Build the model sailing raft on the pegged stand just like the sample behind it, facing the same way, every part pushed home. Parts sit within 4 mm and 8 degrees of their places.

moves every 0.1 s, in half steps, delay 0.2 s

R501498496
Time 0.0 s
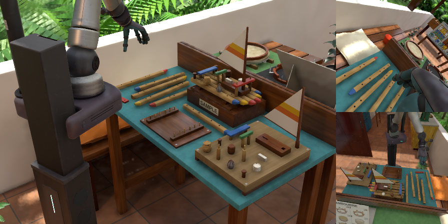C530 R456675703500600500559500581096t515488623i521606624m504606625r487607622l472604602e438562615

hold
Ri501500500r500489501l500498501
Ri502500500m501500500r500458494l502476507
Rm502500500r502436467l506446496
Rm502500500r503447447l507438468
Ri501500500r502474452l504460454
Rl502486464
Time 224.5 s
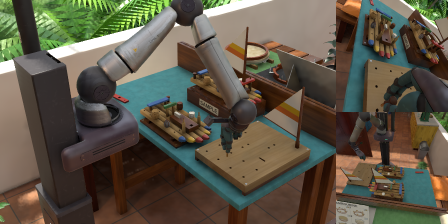C530 R540711554500600500490500599004t516538624i524556626m506558626r490541558l479541552e508589562

R376498620r500501499
R381498623
R384498625
R387498628e417470549
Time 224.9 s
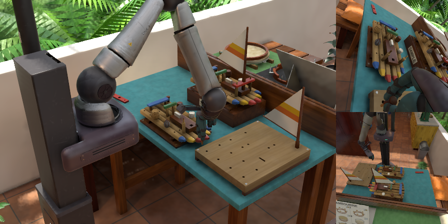C530 R523711571500600500490500599004t516538624i524556626m507558626r490542557l478542551e498583568

R391498629e416476547
R394500633e416480545
R397498636e418484541
R401498639e421490538
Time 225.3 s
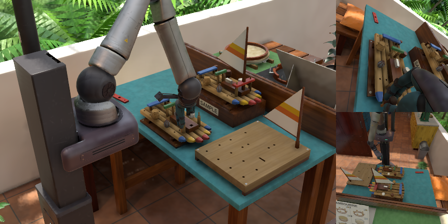C530 R505711592500600499490501599004t516538624i524556626m507558626r490542556l478542551e485578576

R404498640e424494537
R409498644e429500534
R413498645e435506534
R417498647e441512535
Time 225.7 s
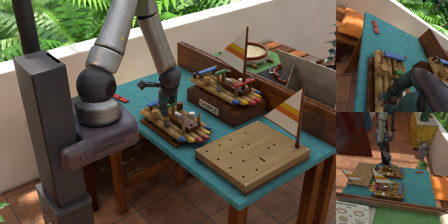C530 R487711618500600499490501599004t516538624i524556626m507558626r490542556l478542551e468575584

R420498650t500510497m499493497r500501500e450518535
R426504644t500511496i499495498m499493496
R432520633t500512496r500501499
R446536606
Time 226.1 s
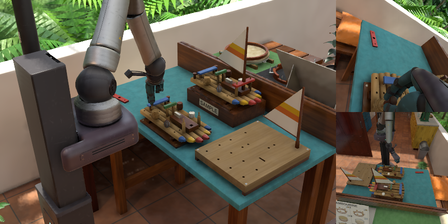C530 R476711640500600499490501599004t516538624i524555626m506558626r490542556l478542551e462577588

R465552570
R480556538
R493548514t499510497i499496499m500494498
R497534503t499508498i499497499m500495498
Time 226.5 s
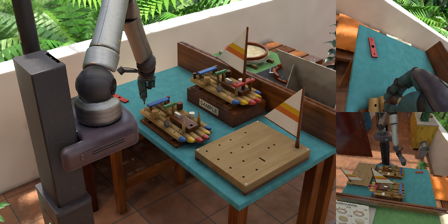C530 R467718657500600499490501599004t516538624i524555625m506558625r490543556l478542551e458584596

hold
hold
hold
hold
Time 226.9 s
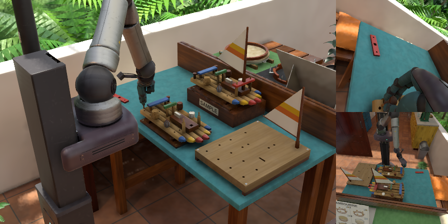C530 R467723658500600500490500599004t515537625i524555626m506558625r490543556l478542551e456590601

hold
hold
hold
R499498496
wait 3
R499502491508500494500
R498504487514500490500
R498504487514500490500
